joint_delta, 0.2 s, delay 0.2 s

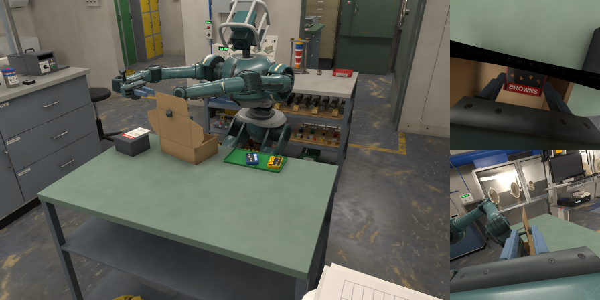R joints 92 43 -86 65 -3 67 98, 580 -121 277, 2 100 -1, 100 -2 -4, 28. L joints 106 7 -108 77 -83 74 -112, 533 -12 66, 22 1 -98, -2 -100 -2, 79. Torso joints 250. Base. Camera 1467 1010 706, -69 -56 -45, -62 78 -3

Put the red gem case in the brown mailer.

R499499500497501501499500 L457495475500464459512491
